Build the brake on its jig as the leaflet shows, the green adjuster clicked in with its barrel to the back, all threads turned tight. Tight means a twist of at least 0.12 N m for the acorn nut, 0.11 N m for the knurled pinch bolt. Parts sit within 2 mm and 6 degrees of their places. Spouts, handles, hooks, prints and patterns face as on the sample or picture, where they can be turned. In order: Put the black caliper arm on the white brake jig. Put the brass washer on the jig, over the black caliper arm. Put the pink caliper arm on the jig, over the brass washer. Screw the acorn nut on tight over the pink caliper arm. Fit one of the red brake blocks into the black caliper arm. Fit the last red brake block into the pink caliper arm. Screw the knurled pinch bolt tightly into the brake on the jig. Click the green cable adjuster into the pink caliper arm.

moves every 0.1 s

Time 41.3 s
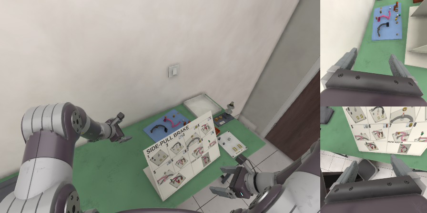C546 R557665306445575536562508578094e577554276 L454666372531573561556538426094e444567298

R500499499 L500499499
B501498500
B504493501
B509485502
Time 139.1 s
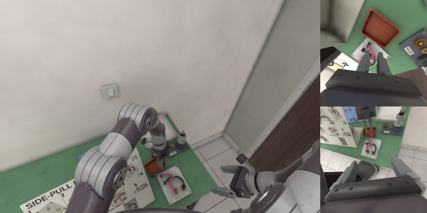C546 R557664306445575536562508578094e576553276 L502704342511596474550517585023e482590322

L491499505496482501500
L491499506496482501500
L491500506496482501500
L491500506496482501500
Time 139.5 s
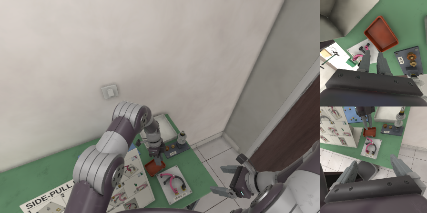C546 R557664306445575536562508578094e576553276 L499704345517595472525523594023e477591325

L491499506496482501500
L491499505495482501500
L491500505495482501500
L491500506496482501500
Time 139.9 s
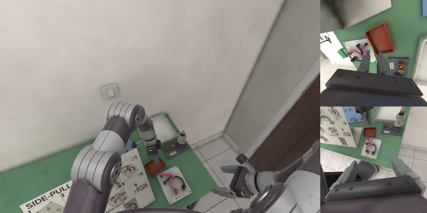C546 R557664306445575536562508578094e577553276 L496704347522593471502529596023e472593327

L491500506496482501500
L491501505495482501500
L491501505495482501503
L491501505495483501500
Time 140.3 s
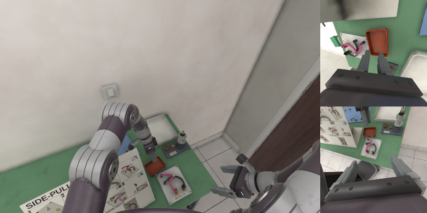C546 R557664306445575536562508578094e577553276 L492705350530591471473537589026e467594329

L491500505495482501500
L491500505495482501500
L492501504495483501500
L492501504495483501500
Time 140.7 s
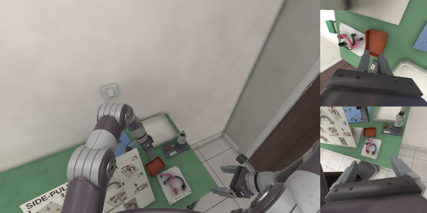C546 R557664306445575536562508578094e577553276 L488705352536589473450543575026e463596330

L491501504495482501500
L491501504495482501500
L492501504495482501500
L492501504494483501500
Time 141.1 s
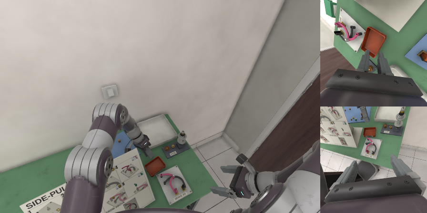C546 R557664306445575536562508578094e577553276 L485706355541588476431547555026e458597331

L492501504494482501500
L492501504494482501500
L492500504494483500500
L492500504494483500500
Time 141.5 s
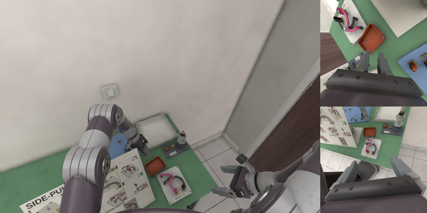C546 R557664306445575536562508578094e577553276 L482706357546586479419551530026e454599331

L492500504495482500500
L492500504494482500500
L492500504494483500500
L492500503494483500500
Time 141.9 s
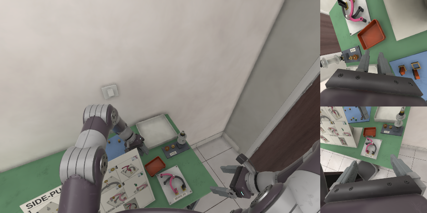C546 R557664306445575536562508578094e577553276 L478707359551585485415552503026e450599331

L492500503494483500500
L492499503493482499500
L492499503493483499500
L492499503494483499500
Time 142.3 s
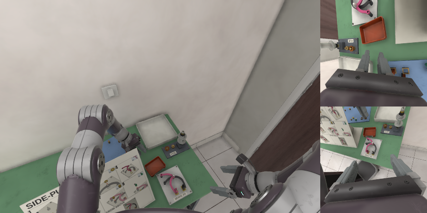C546 R557664306445575536562508578094e577553276 L475707360555583489417552479026e446600331

L493499503494483499500
L492499502493483498500
L492498502493483498500
L493498503493483498500
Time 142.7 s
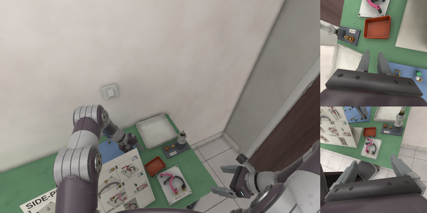C546 R557664306445575536562508578094e577553276 L472707362559581496427550453026e442600331

L492498503493483498500
L492498502493483498500
L492497502493483498500
L492496502493483497500
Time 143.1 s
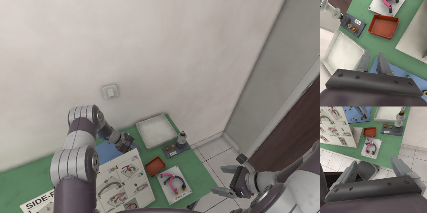C546 R557664306445575536562508578094e577553276 L468706364562579504447545428026e438599330

L492496502493483497500
L492496502493483497500
L492496502493483497500
L491496502493483496500
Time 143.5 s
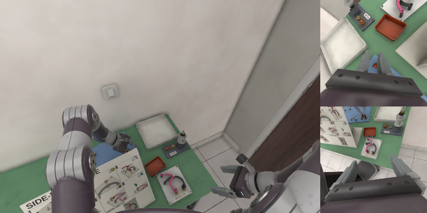C546 R557664306445575536562508578094e577553276 L465704365564576512470538413026e435598329

L491496502493483496500
L492496502493483496500
L492496502493484497500
L491496502493484496500
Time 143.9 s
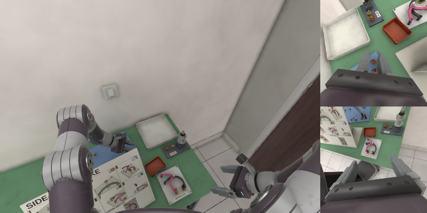C546 R557664306445575536562508578094e577553276 L461703366564574519495529405026e432597328

L492496502494484496500
L495497501496490498500
hold
hold
hold
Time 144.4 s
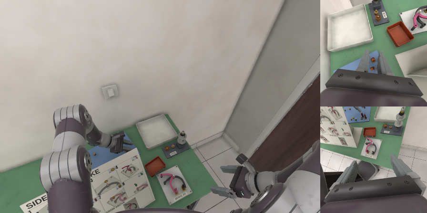C546 R557664306445575536562508578094e577553276 L459702367563574523507524403026e430596327

hold
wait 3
L497498501497493498500
L493496502494486496500
L491496502493483495500
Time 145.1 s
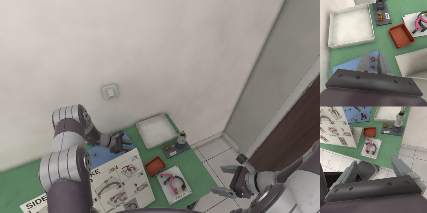C546 R557664306445575536562508578094e577553276 L458702367563573526518520404026e429596326

L491496503493483495500
L491497503492484496500
L491497503493484496500
L492498502494486496500
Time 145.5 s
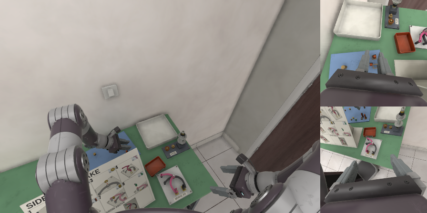C546 R557664306445575536562508578094e577553276 L454701369560572534542507410026e427595325

L494500501495489497500
L496507501496492498500
L497514500498495499500
L499514499
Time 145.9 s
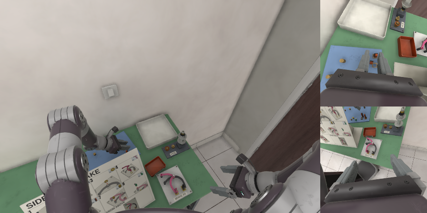C546 R557664306445575536562508578094e577553276 L452703370559572537553500415026e426597326

L500511499
L500507499
L500504499
L500502499
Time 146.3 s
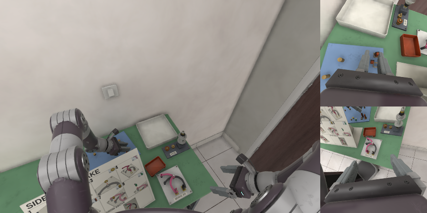C546 R557664306445575536562508578094e577553276 L452707370558572537554500416026e426601326

hold
hold
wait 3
L500502498
L500506498500501500500
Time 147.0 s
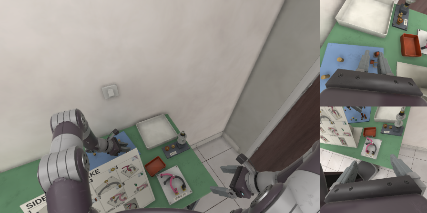C546 R557664306445575536562508578094e577553276 L452708370558572537554500416026e426602326

L500511498
L500514499
L500513499499500500500
L500508499
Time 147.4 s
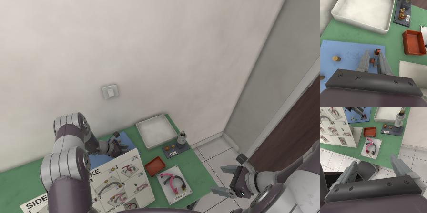C546 R557664306445575536562508578094e577553276 L452714369559572536553500415026e425607327

L500503499
hold
hold
L500499499501500501474
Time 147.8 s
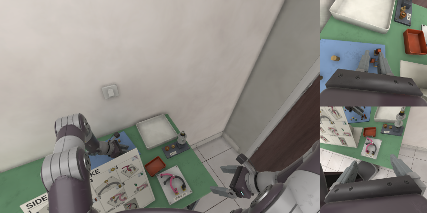C546 R557664306445575536562508578094e577553276 L452715369559573536553499415026e425608327

hold
hold
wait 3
L500493499
L501486499
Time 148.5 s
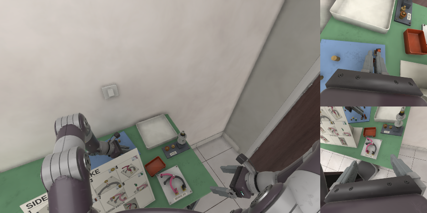C546 R557664306445575536562508578094e577553276 L452714369558573537553501415011e426607327

L503476499
L507469499499500501500
L519465500497501503500
L532465500496503504500
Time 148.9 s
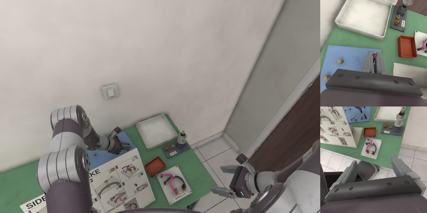C546 R557664306445575536562508578094e577553276 L456702370556575535553500415011e431594326

L542470501496503505500
L548476503497503505500
L550481503497503505500
L551483502498503504500
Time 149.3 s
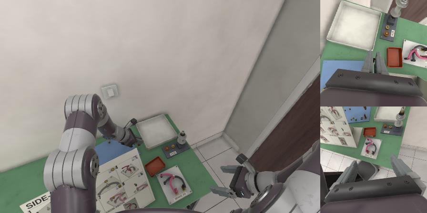C546 R557664306445575536562508578094e577553276 L476692371551581529549500413011e447582325

L551485501499502504500
L551487497500502503500
Re499500500 L551488491501502502500e537488493
L549490483501502501500
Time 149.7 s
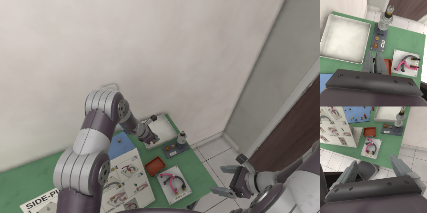C546 R557665306445575536562508578094e576554276 L498686370547584527547502412011e464577322

L545494473501502499500
L540498464501502497500
L534501457501502496500
L528505453501502495500
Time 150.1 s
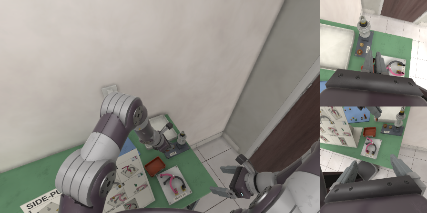C546 R557665306445575536562508578094e576554276 L516686355550582527545502410011e476575314

L524508451501502495500
L522510450501502494500
L520511451501502494500
L519512452502501494500
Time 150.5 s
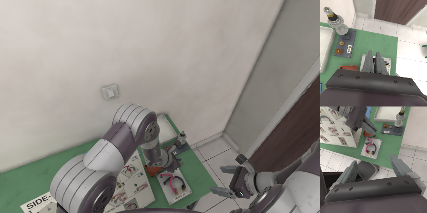C546 R557665306445575536562508578094e576554276 L527690335557577527542501409011e485578307

L515514457502501494500
L511515465502501495500
L507519477501501496500
L502523489
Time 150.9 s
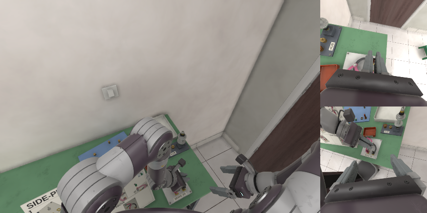C546 R557665306445575536562508578094e576554276 L532697320562573529541500409011e494587302

L499519496e504520501
Re500500500 L499512499e499513497
L499507500e498507497
L499504499e500505499
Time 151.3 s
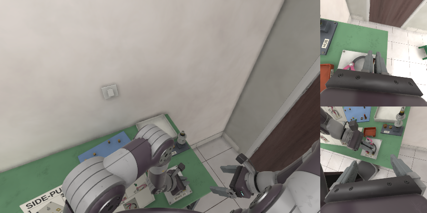C546 R557664306445575536562508578094e576553276 L533703319563572528541500409011e495593302

L499502499e501503499
Le500500500
hold
hold
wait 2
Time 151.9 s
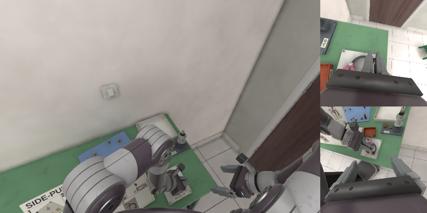C546 R557664306445575536562508578094e576553276 L533703319563572528541500409011e495593302

hold
L498499500
hold
hold
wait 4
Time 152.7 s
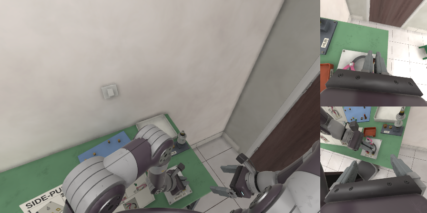C546 R557664306445575536562508578094e576553276 L532703319563572528541500409011e495593302

L499500499501500500500
L499502498
Re501500500 L500503498e499505495
Re502500500 L500504498501500500500e497506494
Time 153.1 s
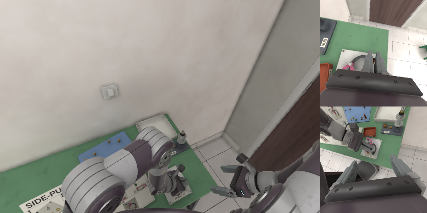C546 R557664306445575536562508578094e576553276 L532704319563572529541501409011e495594301

Re502500500 L499504499e498506496
Re502500501 L499505499e499506498
L499505499e499506498
Re500500500 L499506499e499507498
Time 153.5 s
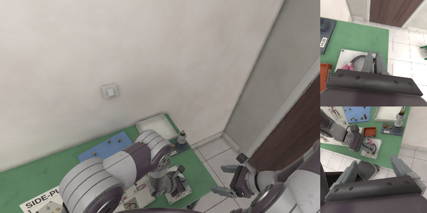C546 R557663307445575536562508578094e576552276 L533706319563571530541502409011e494595300

Re501500500 L499508499e499508498
Re502500501 L499509499e499509499
Re502500501 L499511499e499510499
L500500501500500500500
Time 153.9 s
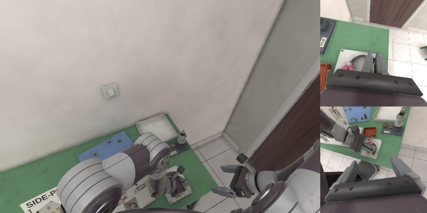C545 R557664307445575536562508578094e577552277 L533707319564571530541502409011e493597299

L499499500499500501500
hold
hold
hold
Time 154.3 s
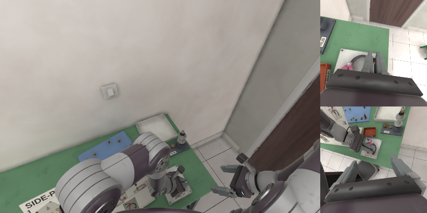C546 R557663306445575536562508578094e577552277 L533707319563572529541501409011e492596298

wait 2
L499500499
L499501499
L499502499
L499503499
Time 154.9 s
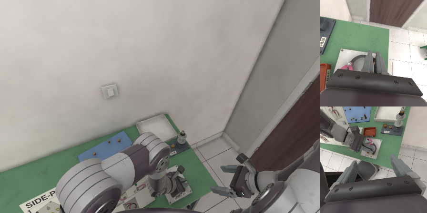C546 R557663306445575536562508578094e577552277 L533707319564571530541501409011e493597298

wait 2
L499502500
L500502499
hold
L498502498
L498502499
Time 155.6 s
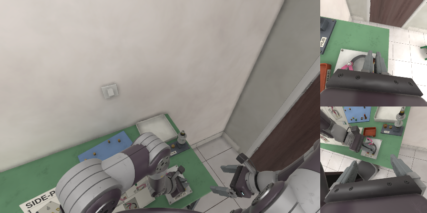C546 R557663306445575536562508578094e577552277 L533707319564571530541502409011e493597298

hold
L498502500
hold
L499502501
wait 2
L500502501
